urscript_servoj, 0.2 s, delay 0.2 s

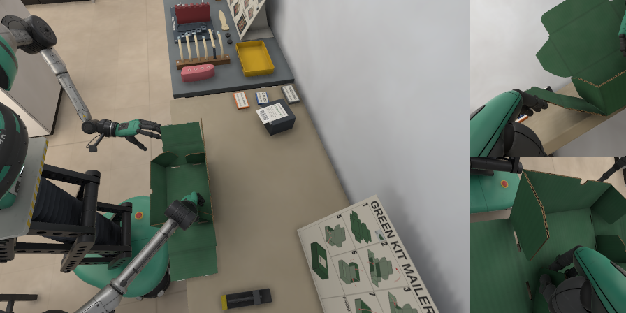R joints 40 37 -61 90 64 -62 -86, 464 -113 833, 46 -14 -88, -41 84 -35, 16, tips 26 59 112, 19 69 125, -2 109 124, -13 81 122, -28 76 109. L joints 4 69 -76 113 -83 -59 140, 316 218 842, 64 -21 -74, -75 5 -66, 96, tips 15 12 123, 20 -103 125, 5 -107 126, -12 -107 122, -28 -105 102. Torso joints 365. Base. Camera 515 -366 1645, 12 49 -86, 98 -20 2
servoj([0.6927, 0.6461, -1.0648, 1.5646, 1.1132, -1.0839, -1.4983]) # right
rq_move(214) # right
set_thumb([0.026, 0.059, 0.112]) # right
set_index([0.019, 0.069, 0.125]) # right
set_middle([-0.002, 0.109, 0.124]) # right
set_ring([-0.013, 0.081, 0.122]) # right
set_little([-0.028, 0.076, 0.109]) # right
servoj([0.0734, 1.2029, -1.3295, 1.9791, -1.4419, -1.0369, 2.4504]) # left
rq_move(0) # left
set_thumb([0.015, 0.012, 0.123]) # left
set_index([0.020, -0.103, 0.125]) # left
set_middle([0.005, -0.107, 0.126]) # left
set_ring([-0.012, -0.107, 0.122]) # left
set_little([-0.028, -0.105, 0.102]) # left
set_torso([0.365])
set_base([0.000, 0.000, 0.0000])

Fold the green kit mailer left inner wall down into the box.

servoj([0.6974, 0.6334, -1.0861, 1.5474, 1.0845, -1.1009, -1.4897]) # right
rq_move(253) # right
set_thumb([0.022, 0.071, 0.103]) # right
set_index([0.021, 0.057, 0.122]) # right
set_middle([0.004, 0.111, 0.125]) # right
servoj([0.0835, 1.0439, -1.2763, 2.2010, -1.0541, -1.2516, 2.0771]) # left
set_index([0.022, -0.108, 0.124]) # left
set_middle([0.004, -0.107, 0.125]) # left
set_torso([0.363])
set_base([0.000, 0.000, 0.0001])
